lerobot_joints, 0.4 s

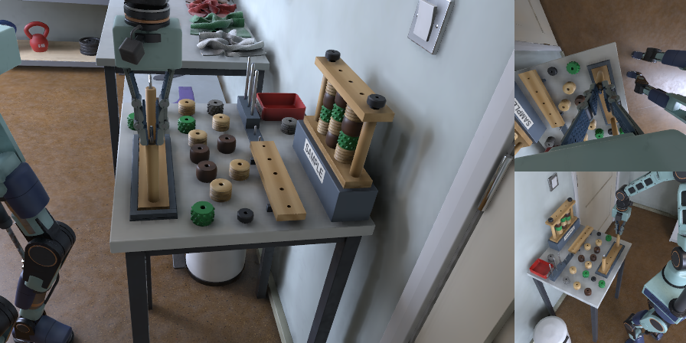R joints 32 29 34 113 -23 45 -98, 472 -34 166, 0 0 -100, -92 -39 0, 13. Torso joints 417. Camera 726 -631 541, -9 82 -57, 98 19 11
{"j1.pos": 32.3, "j2.pos": 29.4, "j3.pos": 34.2, "j4.pos": 112.7, "j5.pos": -23.3, "j6.pos": 44.6, "j7.pos": -97.6, "grip.pos": 9, "t1.pos": 416.7}

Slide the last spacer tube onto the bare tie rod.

{"j1.pos": 34.0, "j2.pos": 25.5, "j3.pos": 36.6, "j4.pos": 110.8, "j5.pos": -19.7, "j6.pos": 50.3, "j7.pos": -100.0, "grip.pos": 10, "t1.pos": 416.2}
